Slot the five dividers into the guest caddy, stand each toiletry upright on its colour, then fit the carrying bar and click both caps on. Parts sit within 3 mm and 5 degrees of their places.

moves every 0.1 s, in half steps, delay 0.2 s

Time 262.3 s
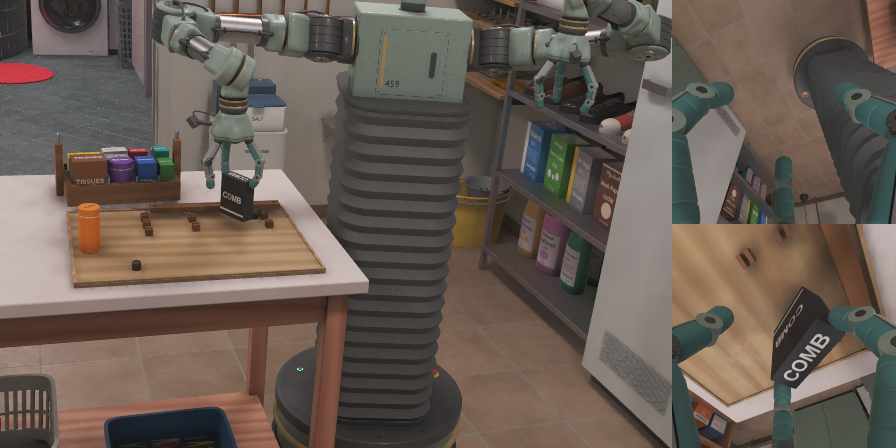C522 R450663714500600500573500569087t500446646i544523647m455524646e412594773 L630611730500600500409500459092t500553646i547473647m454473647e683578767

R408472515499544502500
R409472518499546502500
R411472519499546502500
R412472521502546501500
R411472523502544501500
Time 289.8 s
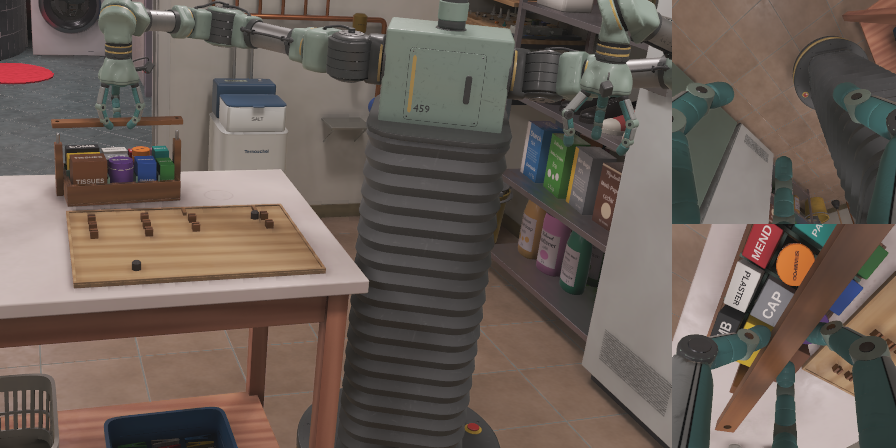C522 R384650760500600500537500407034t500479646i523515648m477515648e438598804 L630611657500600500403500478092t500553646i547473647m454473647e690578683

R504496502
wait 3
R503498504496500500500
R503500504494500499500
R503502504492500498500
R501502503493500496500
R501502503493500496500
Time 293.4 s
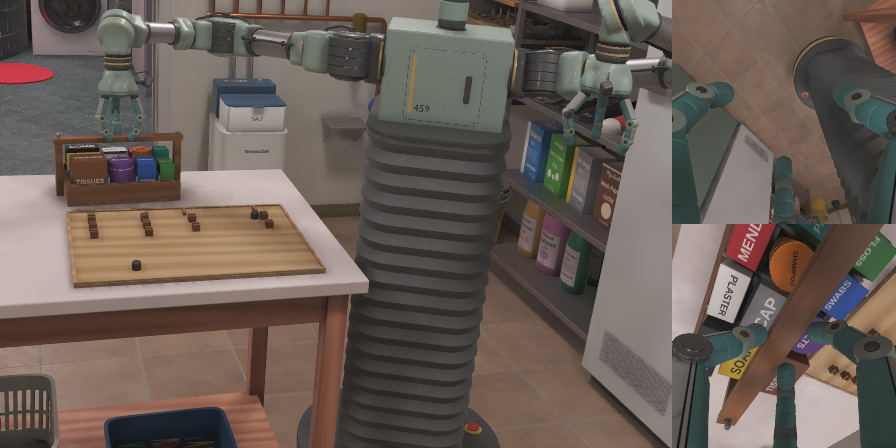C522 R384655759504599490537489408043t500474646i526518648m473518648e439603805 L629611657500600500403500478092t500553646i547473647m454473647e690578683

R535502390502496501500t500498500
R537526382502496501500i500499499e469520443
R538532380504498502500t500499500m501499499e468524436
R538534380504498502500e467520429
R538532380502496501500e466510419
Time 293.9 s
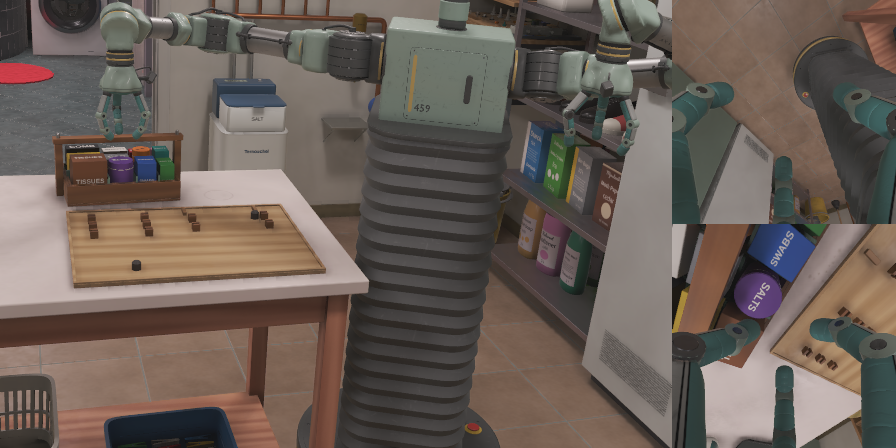C522 R391653737503600493540492409049t500468646i528517647m472517647e432604794 L630611657500600500403500477092t500553646i547473647m454473647e690578683

R538532380502496501500e470504416
R539532378502496501500
R541532379502496501500
R538534380502496501500
R538534380501496503500
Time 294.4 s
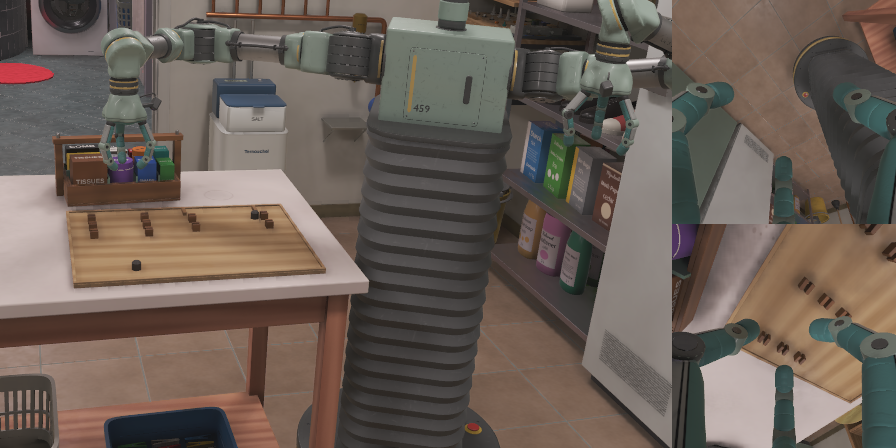C522 R399661710502600495542495409048t500468646i528516646m473516646e426604775 L629611657500600500403500478092t500553646i547473647m454473647e690578683

R538532380503496504500
R540532381
R540532381502498501500
R538534380502496501500
R538534380502496501500
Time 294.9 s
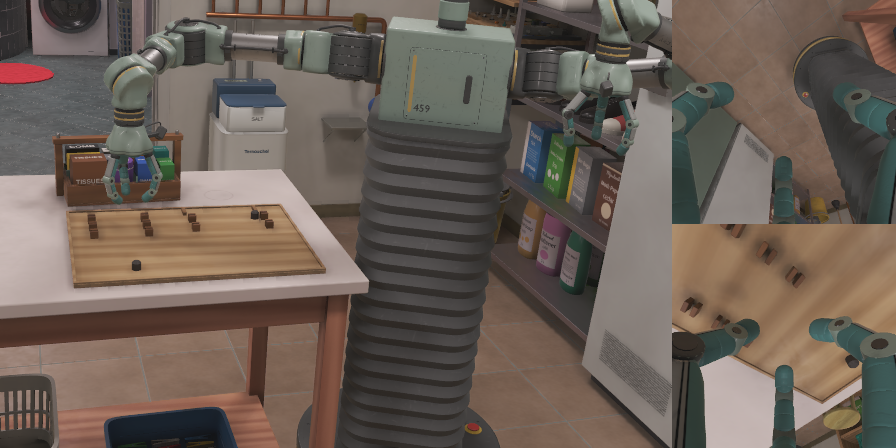C522 R407670683501600498545498411048t500468646i528516646m473516646e423600749 L629611657500600500403500478092t500553646i547473647m454473647e690578683

R538532380502496501500
R537532386502496501500e535508369
R530536414e534512396
R518536448
R508526480499500502500
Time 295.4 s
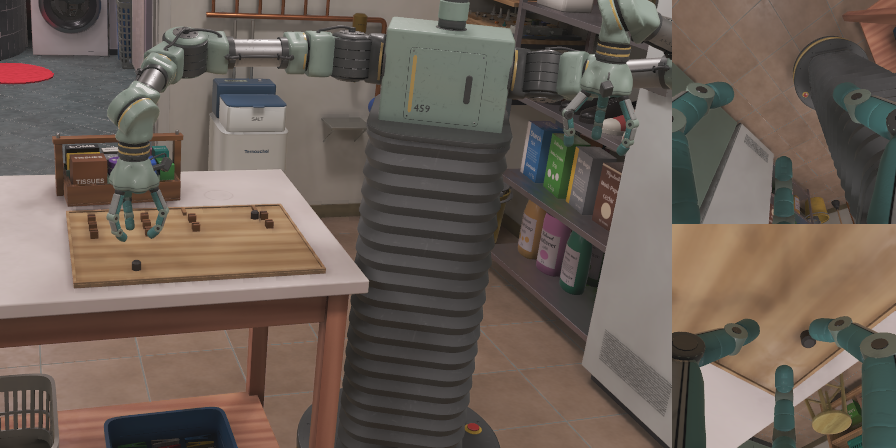C522 R415678656501600500547500412048t500468646i528516646m473516646e429601721 L630611657500600500403500477092t500553646i547473647m454473647e690578683

hold
hold
hold
hold
R500508500t500504500i497498500m503498500
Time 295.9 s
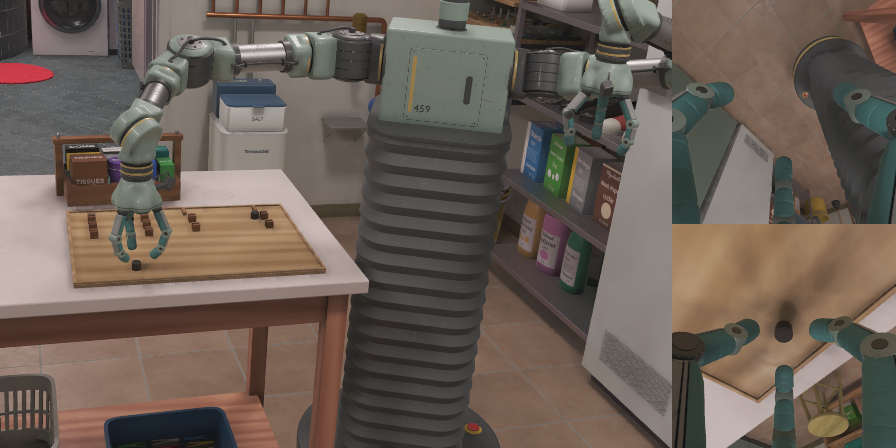C522 R417683651500600500548500412048t500468646i528516646m473516646e430602718 L630611658500600500403500478092t500553646i547473647m454473647e690578683

R500520500t500507500i494496500m506496500
R500528500t500503499i496497499m504497499
R502526501t500502500i498499500m501499500
R501516503t500504500i496498500m503498500
Rt500503501m503499501
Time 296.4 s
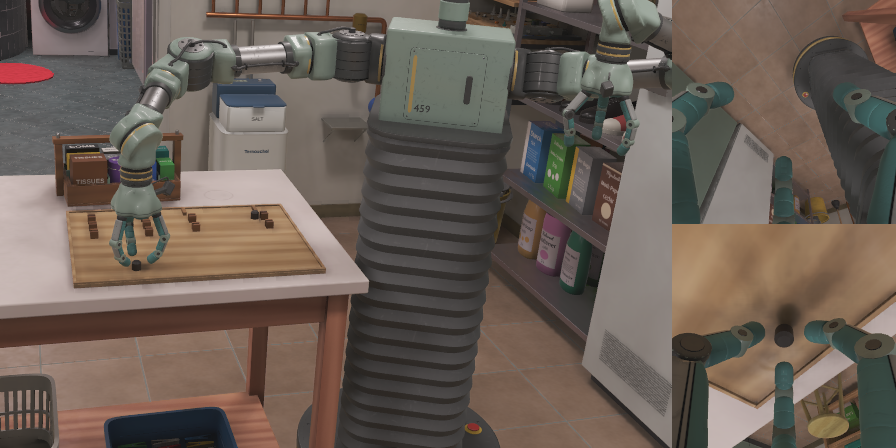C522 R417687651500600500548500412037t500473646i524513646m477513646e431605716 L630611657500600500403500477092t500553646i547473647m454473647e690578683

Rt500503500m503498500
Rt500503499i496498499m503498499
R504498502t500508497i491495496m509495496
Rt500501500i499499500m501499500
Rt500500502i501500502m500500502
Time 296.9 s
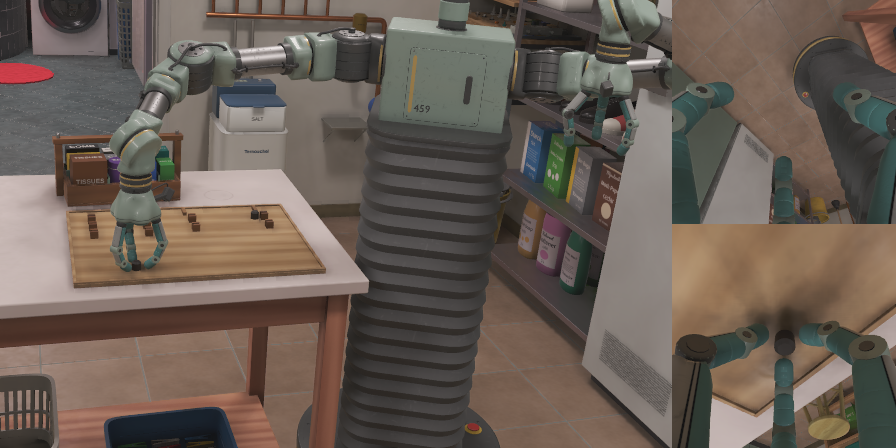C522 R416688651500600500548500412027t500478646i519511646m481511646e431605716 L630611657500600500403500478092t500553646i547473647m454473647e690578683

Rt500501501i500500502m500500502
R501496503t500504501i498499501m503499501
Rt500505500i496498500m504498500
Rt500505500i496498500m504498500
Rt500505500i496498500m504497500
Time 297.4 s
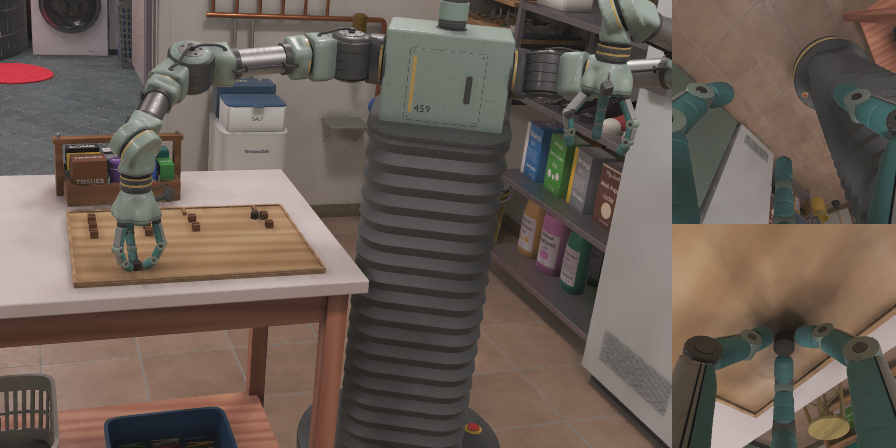C522 R417689651500600500548500412020t500483647i516509647m484509647e431605716 L630611657500600500403500477092t500553646i547473647m454473647e690578683

Rt500501499i498499499m502499499
Rt500505497i493496496m507496496
Rt500509495i488493493m512493493
Rt500511494i487492492m513492492
Rt500510495
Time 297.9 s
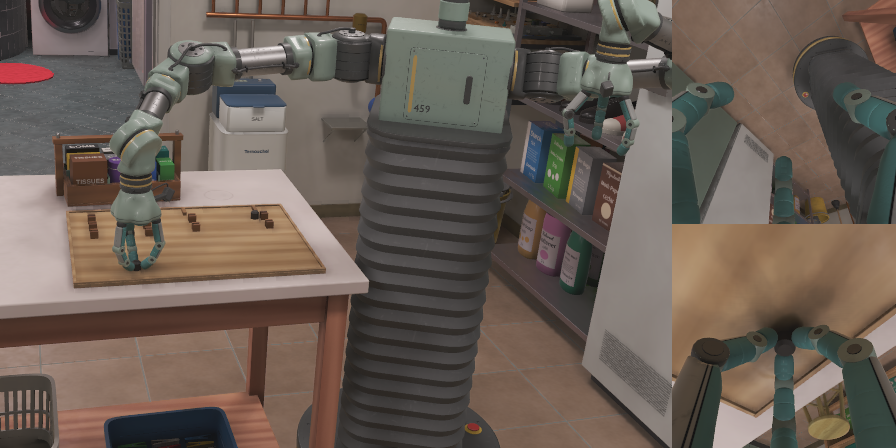C522 R416688651500600500548500412014t500485646i513508646m487508646e431605716 L630611657500600500403500477092t500553646i547473647m454473647e690578683

hold
Rm512493493
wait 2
R504484502
R504468502
R502450501
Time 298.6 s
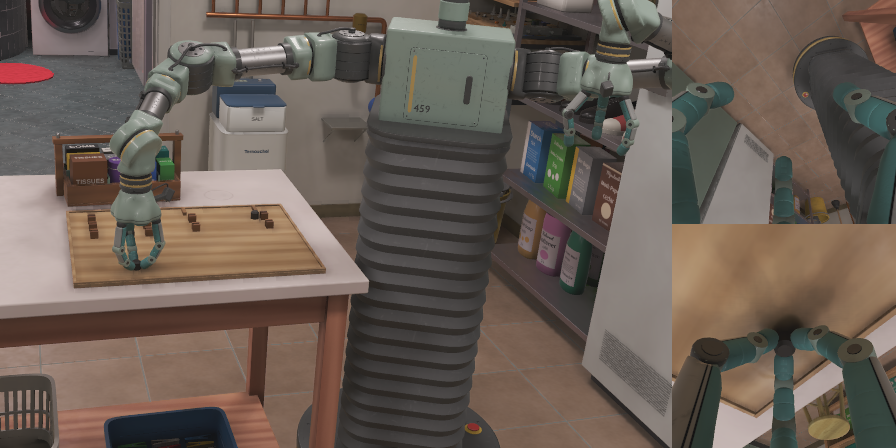C522 R416688651500600500548500412013t500486646i513508646m487507646e431605716 L630611657500600500403500478092t500553646i547473647m454473647e690578683

R501438503
R501442503
R503452504
R504472502
hold
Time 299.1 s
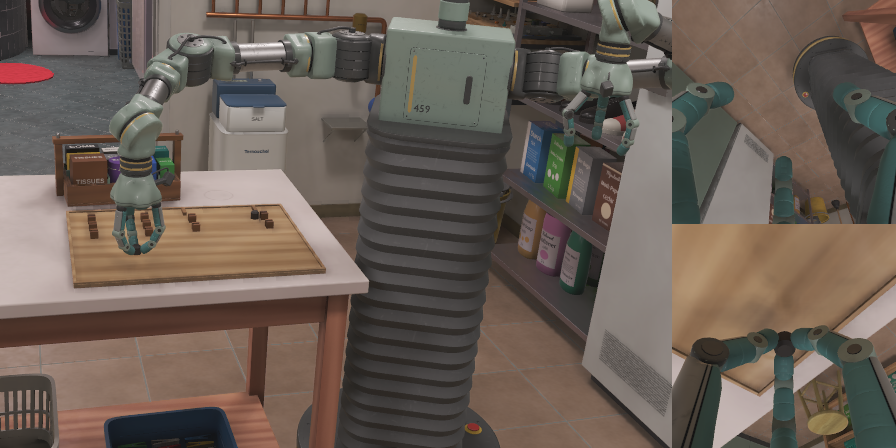C522 R416678651500600500547500412013t500486646i513508646m487507646e430600719 L630611657500600500403500478092t500553646i547473647m454473647e690578683

hold
hold
B497499501
R501496503 B489495504
B476489509
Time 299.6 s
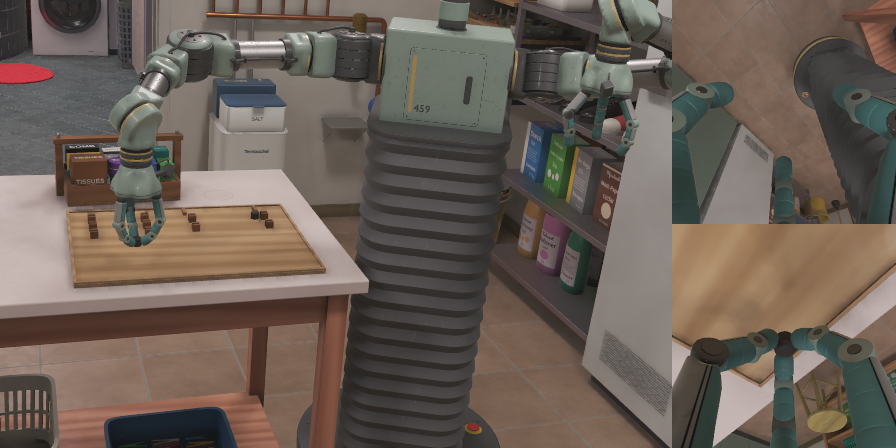C522 R417676651500600500548500412013t500486646i513508646m487507646e430600719 L630611657500600500403500477092t500553646i547473647m454473647e690578684

R499494511 B464483513
Ri488491493m513494493 B454478516
B446475518
B442473520
B442473521
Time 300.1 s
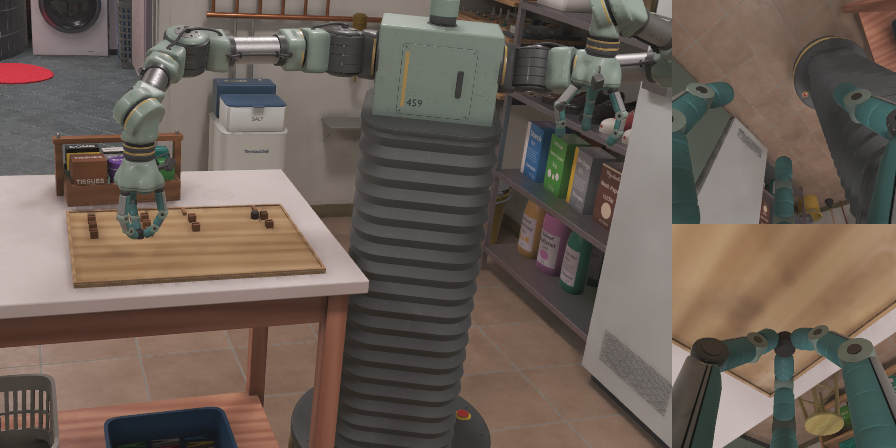C522 R415676665500600500552500414013t500486646i513507646m488508646e424599734 L628611681500600500404500473092t500553646i547473647m454473647e687578710

B446474520
B451477518
B459480514
B470485511
B482492506
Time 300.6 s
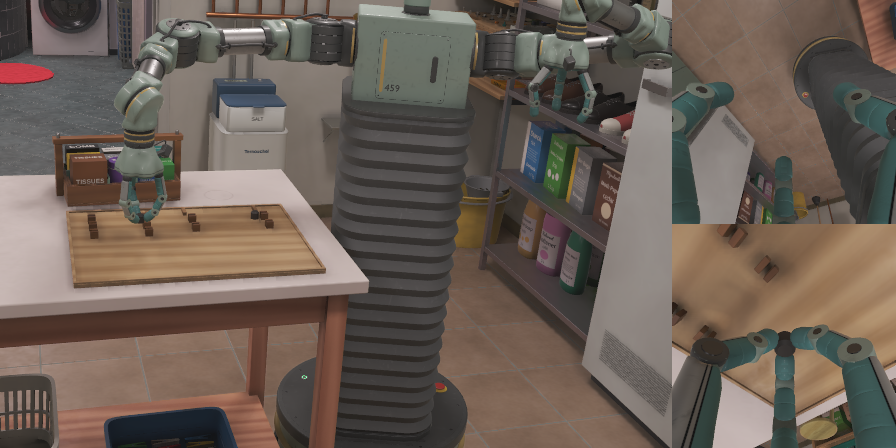C522 R411676683500600500557500418013t500486646i514507646m488508646e418600750 L622611714500600500406500466092t500553646i547473647m454473647e679578746

Ri487492493m512492493
hold
hold
hold
hold
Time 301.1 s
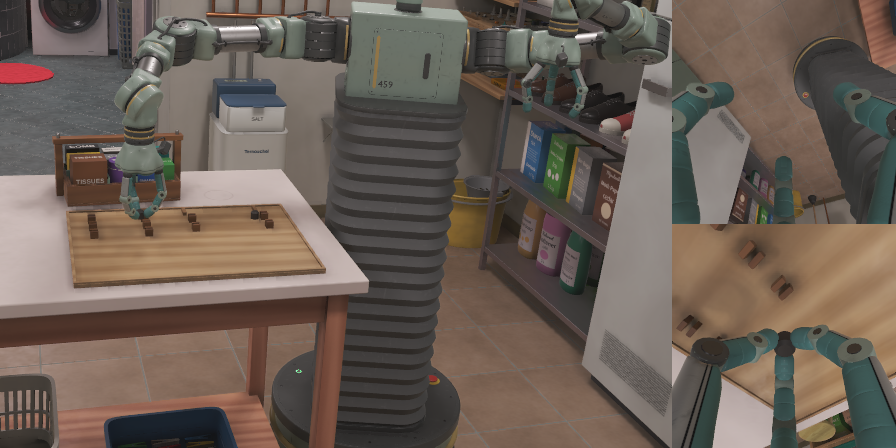C522 R412676684500600500558501419013t500486646i513507646m488507646e416600753 L622612717500600500406500465092t500553646i547473647m454473647e678578752

hold
hold
hold
hold
R495478509
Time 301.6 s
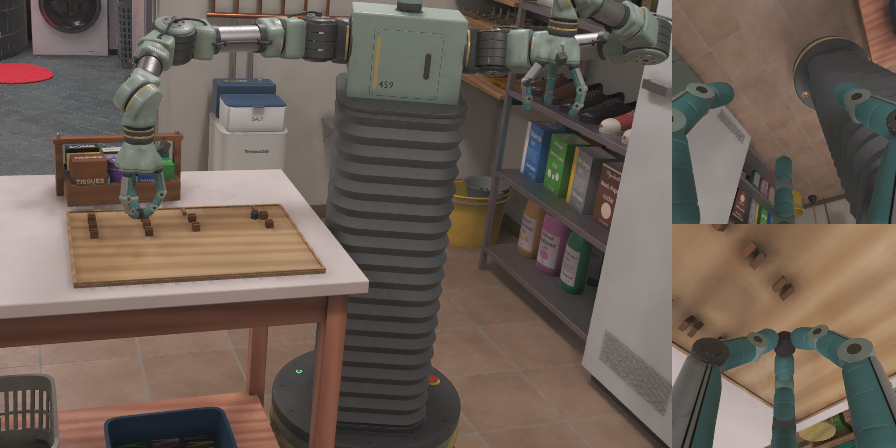C522 R411676686500600500558500419013t500486646i513507646m488507646e416600754 L621611719500600500406500465092t500553646i547473647m454473647e678578752

R481460524500502500500
R454448553500506500500
R432452577499508497500
R417456594499510497500 L501496507
R413458597501510498500
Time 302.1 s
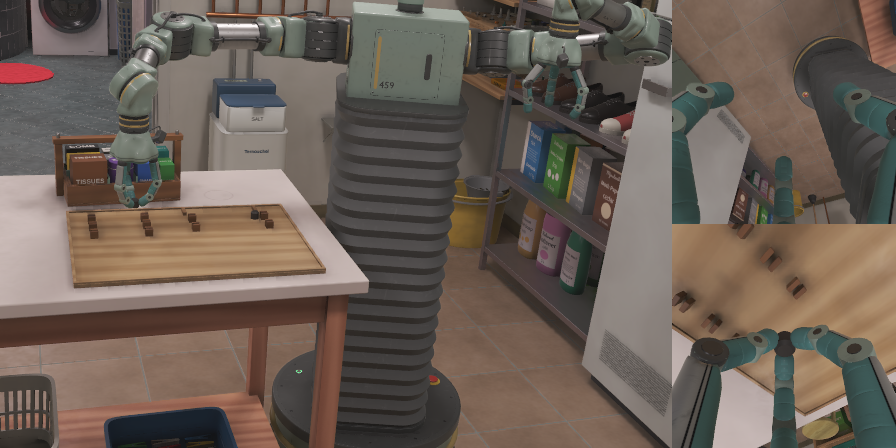C522 R404669692500600500556500417013t500486646i513507646m488507646e412597762 L622611718500600500406500465092t500553646i547473647m454473647e678578752

R414458595501510498500
R415458593501510498500
R415456593501510498500
R414456595503510499500
R413456597503510499500
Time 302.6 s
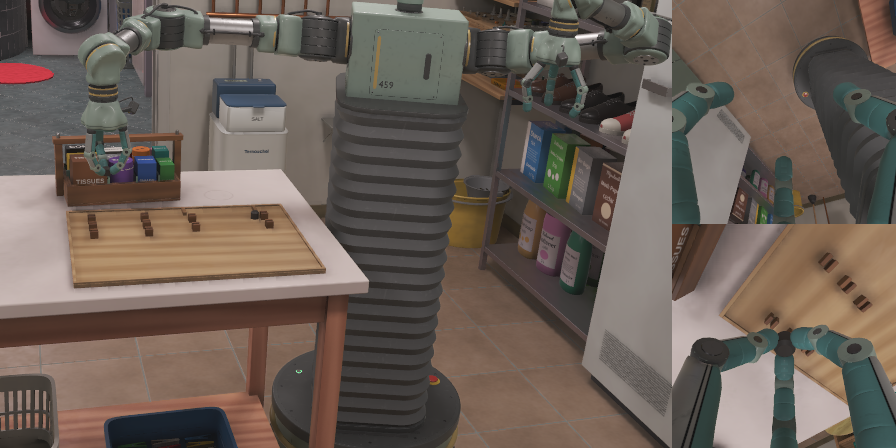C522 R384660713502600500549499413013t500486646i513507646m488507646e406597780 L621611719500600500406500465092t500553646i547473647m454473647e678578752

R413458597500510500500
R414458595500510500500
R414458595500510500500
R415456593503510499500
R419462589503510499500
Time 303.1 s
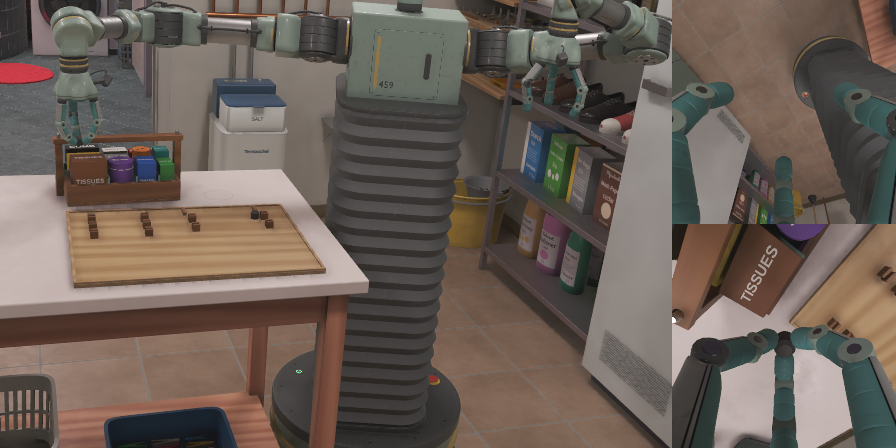C522 R364651734503600500542499409013t500486646i513507646m488507646e404599791 L621611719500600500406500465092t500553646i547473647m454473647e678578752

R442484567503508499500
R467508541
R488514519i487493493m511492494
hold
R501498503
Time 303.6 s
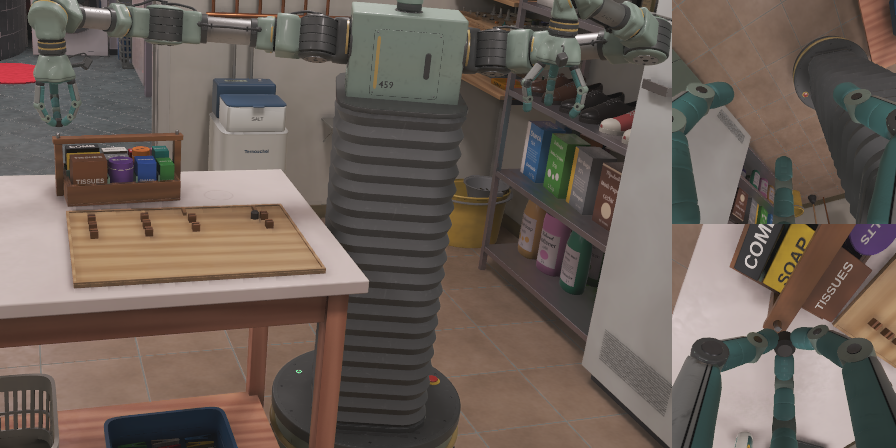C522 R352649747505600501538499407013t500486646i513508646m488507646e404598790 L621611719500600500406500465092t500553646i547473647m454473647e678578752

R502496501499500502500
hold
hold
R502502505
R503510508i488491493m513493493
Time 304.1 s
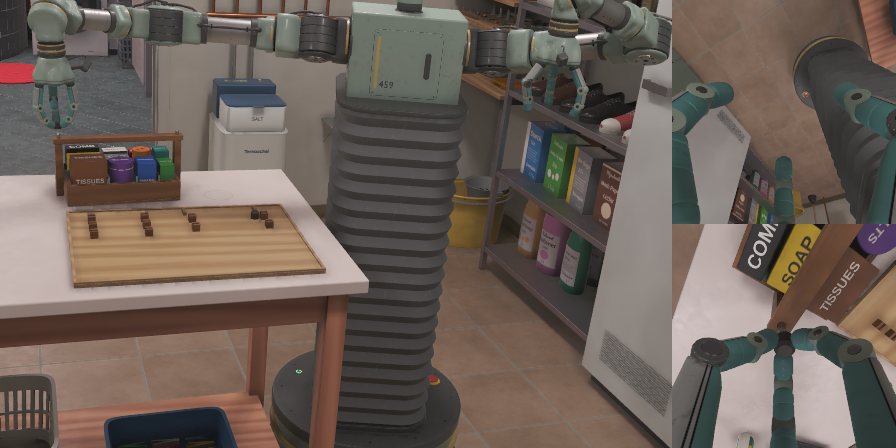C522 R352650747504600501538499407013t500486646i513508646m487507646e404598791 L621611719500600500406500465092t500553646i547473647m454473647e678578752

R503516508
R502518505
R503516504
R503516504
R503510504
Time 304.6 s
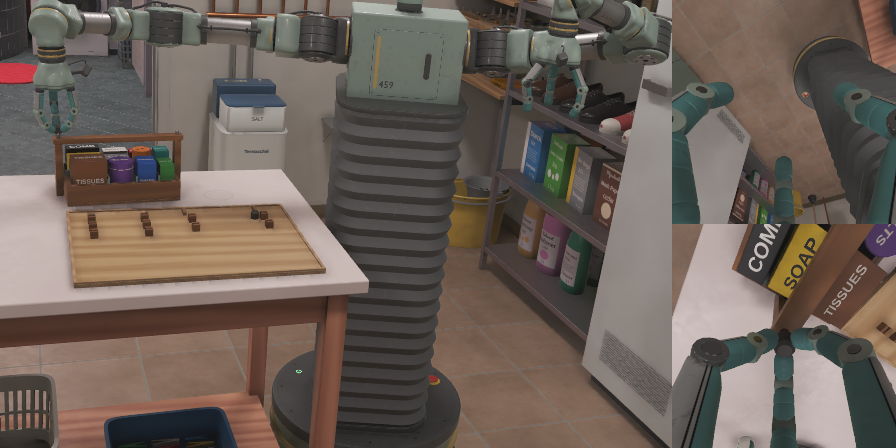C522 R351654748504600501538499407013t500486646i513508646m487507646e404599792 L621611719500600500406500465092t500553646i547473647m454473647e678578752

hold
hold
hold
hold
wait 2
R503496504
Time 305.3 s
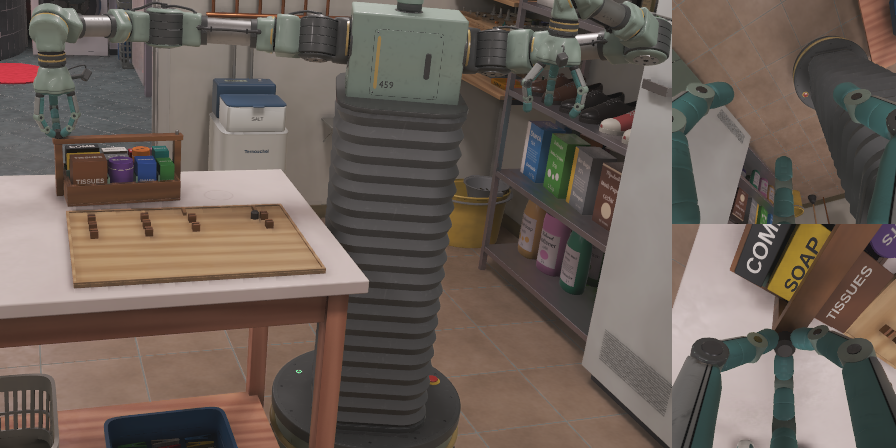C522 R352655748504600501538499407013t500486646i513508646m488507646e404599792 L621611719500600500406500465092t500553646i547473647m454473647e678578752

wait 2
Rt500505498i494495497m506496497
R503498504t500499500i499500500m501500500
Rt500498500i501501500m499501500
R503496504t500497500i502501500m498501500
R503488504i502501500m497501500
R503478504t500498500m498501500
R502470501
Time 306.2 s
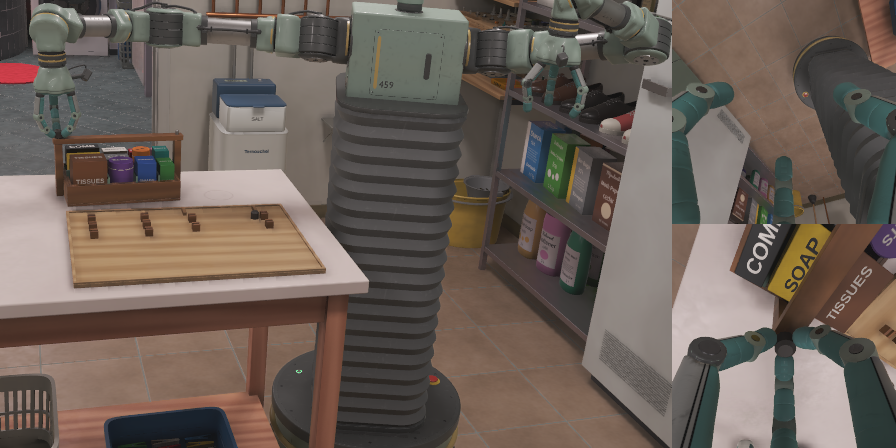C522 R352655748504600501538499407018t500483646i515509647m485509646e404599792 L622611719500600500406500465092t500553646i547473647m454473647e678578752

R504468500t500499500m499501500
R506474492t500499500i501500500
R511484483t500499500
R512492477t500499500m499500500
R514498478
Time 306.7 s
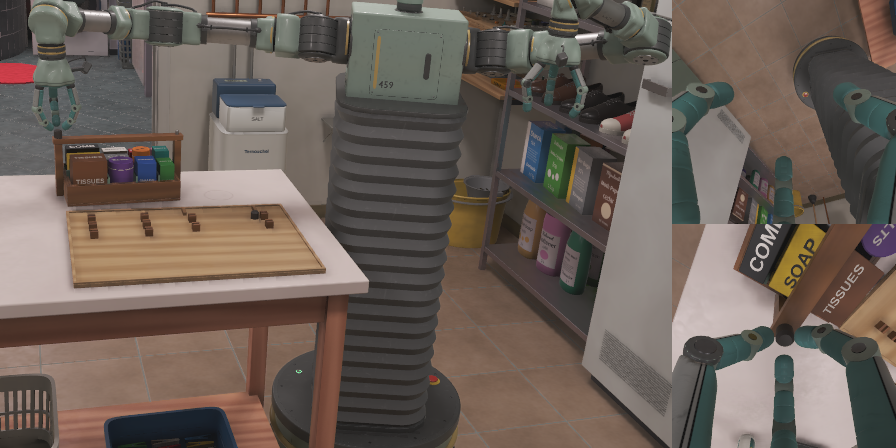C522 R352650747504600501538499407022t500481646i516510647m484510646e404598791 L621611719500600500406500465092t500553646i547473647m454473647e678578752

R509502487
R507504495
R504508502
R504512502
R503516504
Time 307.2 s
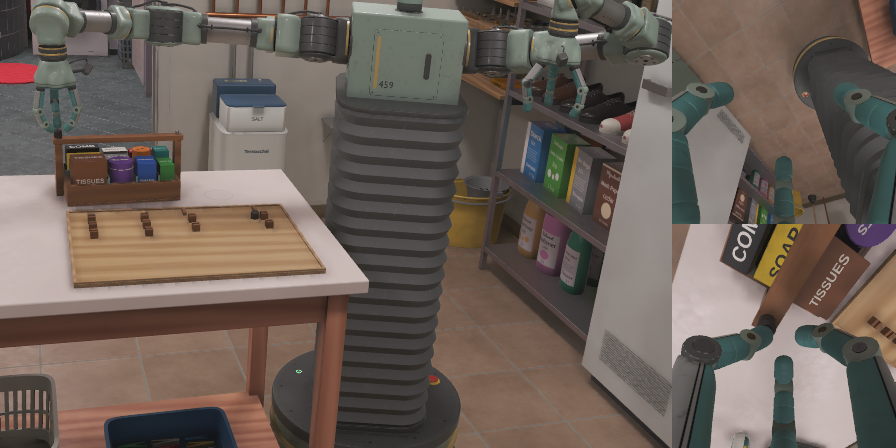C522 R353651743504600501538500407023t500481646i517510647m483510646e404598789 L621611719500600500406500465092t500553646i547473647m454473647e678578752

R502522501t500498501
R502528501
R503532499t500496503
R502532501t500495504
Rt500494506
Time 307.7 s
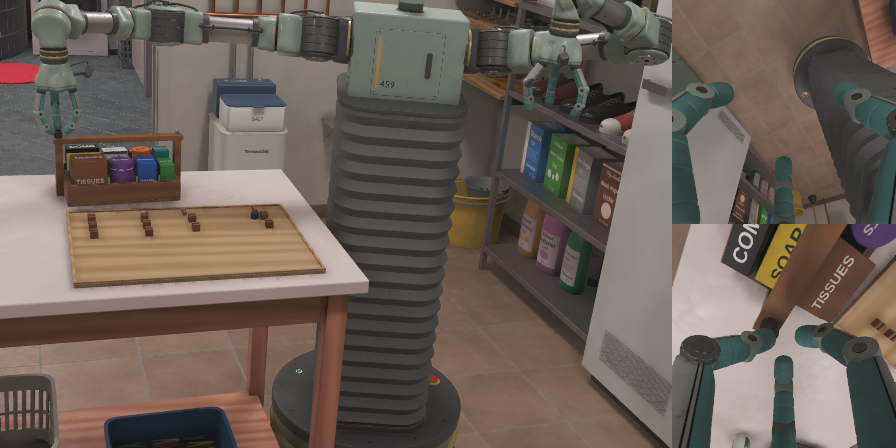C522 R353652744502600501538501407021t500483643i517510647m483510646e404598789 L622611719500600500406500465092t500553646i547473647m454473647e678578752

Rt500493506
Rt500492507
Rt500491507
R502528501t500491507
R502520501t500490507
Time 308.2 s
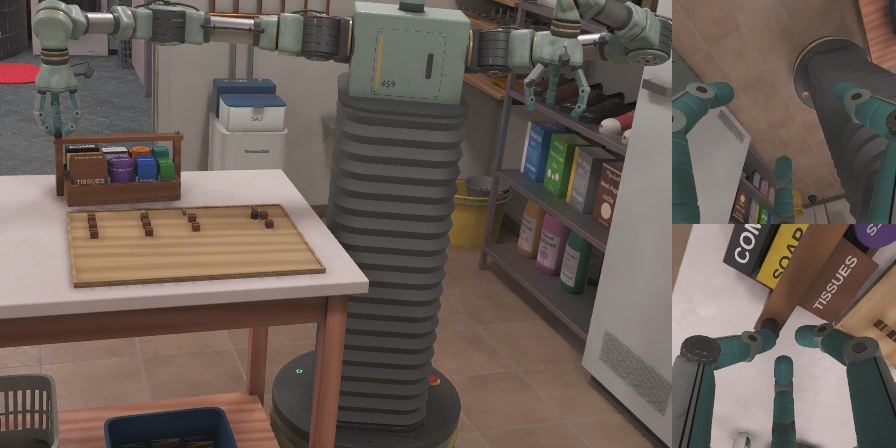C522 R353652744501600502538502408021t500483644i517510647m483510646e404598788 L623611719500600500406500465092t500553646i547473647m454473647e678578752

R502508501t500490506
R501498503
R499492506
R495490518496502495500
R492492528t500495501
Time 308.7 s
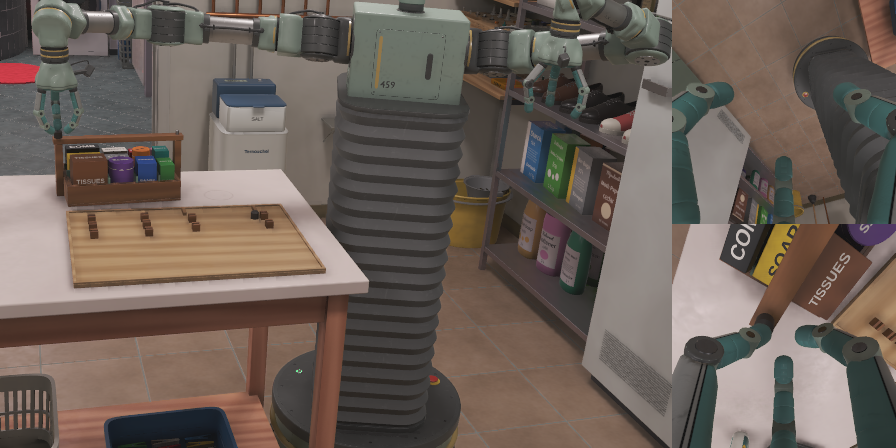C522 R354651742502600502538501408025t500478649i517510647m483510646e404598788 L622611718500600500406500465092t500553646i547473647m454473647e678578752

R492496532t500499499
R494500529t500505497
R499508520t500506497
R502516510t500505497
R503522504
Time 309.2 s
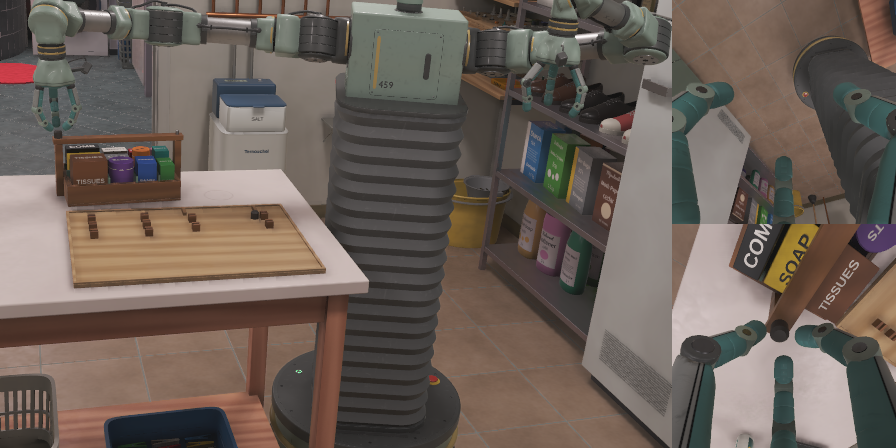C522 R352651747504600500537499407026t500476649i517510647m483510646e404599792 L621611719500600500406500465092t500553646i547473647m454473647e678578752

R501522503
R501514503
hold
hold
hold
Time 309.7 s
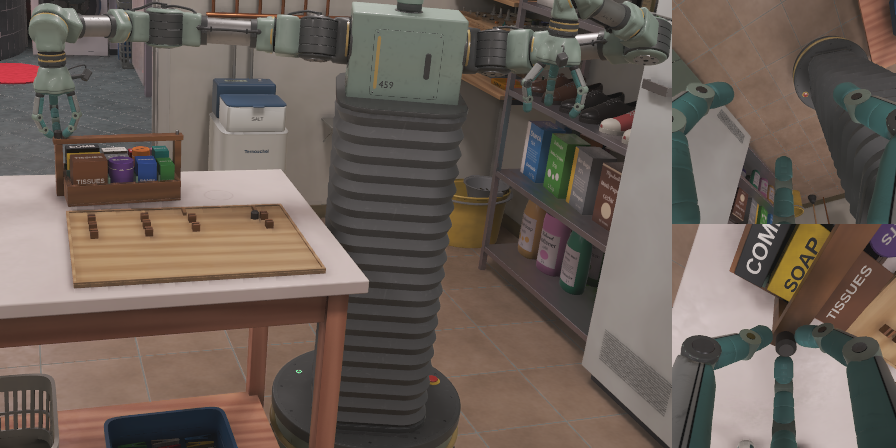C522 R352656748504600501537499407023t500480646i517510647m483510646e404600792 L621611719500600500406500465092t500553646i547473647m454473647e678578752

hold
Rt500504500i495497500m504498500
hold
Rt500504500i495497500m504498500
Rt500504500i500500499m504498500
Rt500504500m501500500
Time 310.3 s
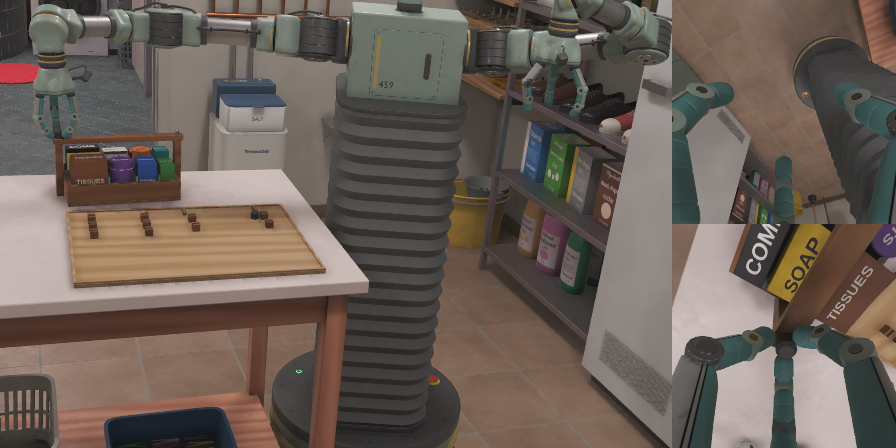C522 R352656748504600500537499407017t500484646i515508647m485508647e404600792 L621611719500600500406500465092t500553646i547473647m454473647e678578752

Rt500502500m500500499
Rt500502498i492496497m505497497
Rm506496497
hold
Ri494497498m505497498
Rm505498498
hold
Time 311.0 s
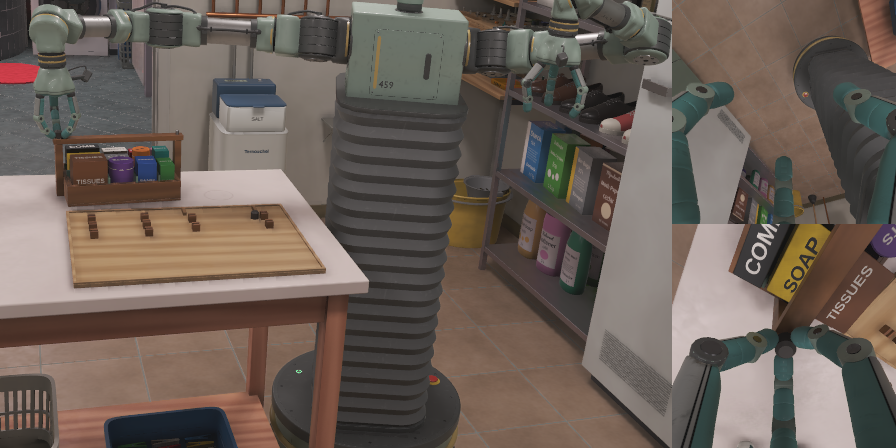C522 R352656748504600501537499407014t500486646i514508647m486508647e404600792 L621611719500600500406500465092t500553646i547473647m454473647e678578752

hold
R503492504
R503490504
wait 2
R504492502
Rt500502500
hold
Ri495498498m504498499
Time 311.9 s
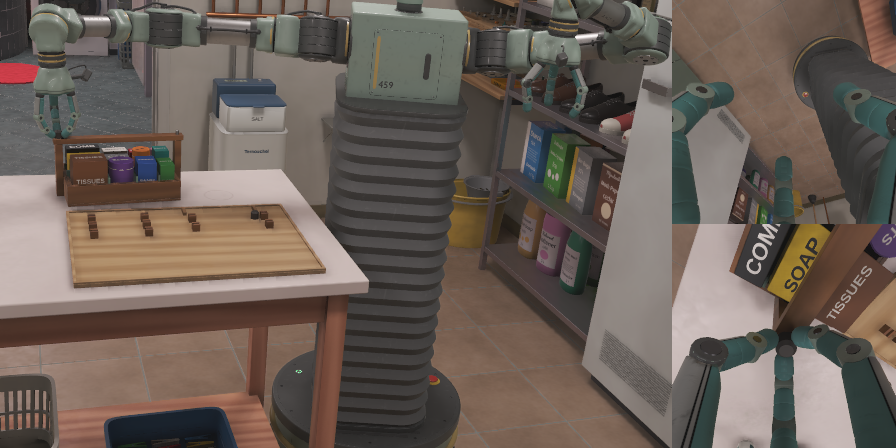C522 R352655748504600501537499407015t500486646i515508648m486508647e404600792 L621611719500600500406500465092t500553646i547473647m454473647e678578752

R503494504t500500499i498499499m501499499
R504492502t500499499i501500500m499500500
R508472502500498500500t500498500i502501500m498501500
R518452500500494500500t500496500i503502500m497502500
R548458496500486500500t500495500i504502500m497502500
R579478492499476502500t500495500i504503499m496502499
R606504488499468502500i502502499
R620520486499462502500t500498501m499501500e502528560
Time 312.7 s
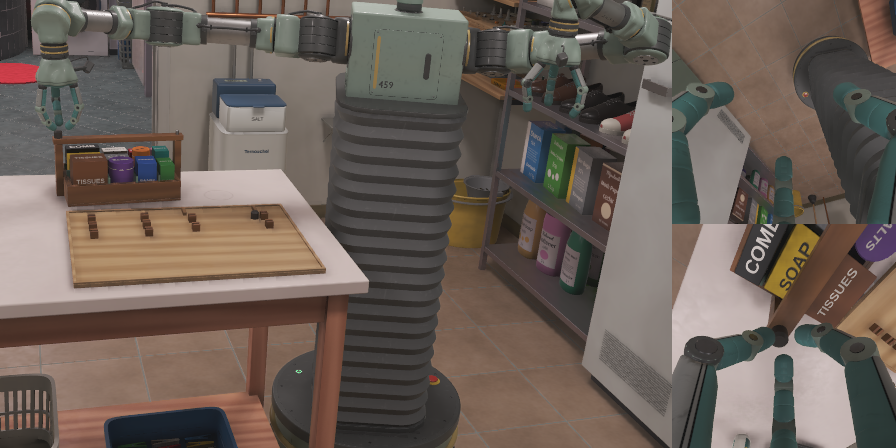C522 R356649747504600501542499409024t500481646i518510648m482510647e404601798 L621611719500600500406500465092t500553646i547473647m454473647e678578752

R626530483498460499500e504530548
R629534482498460499500e504526536
R630534480498460499500e504524522
R631534483498458499500
R631532483498458499500
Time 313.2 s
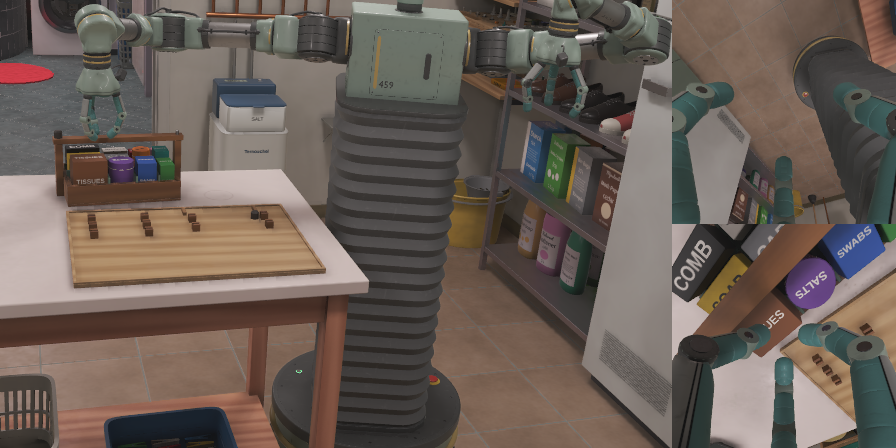C522 R382655743502600501566499425028t500478647i520511647m481511647e404607809 L621611719500600500406500465092t500553646i547473647m454473647e678578752

R631534483498458499500
R629534482498460499500
R629534482500460500500
R628532484500460500500
R628532484500460500500
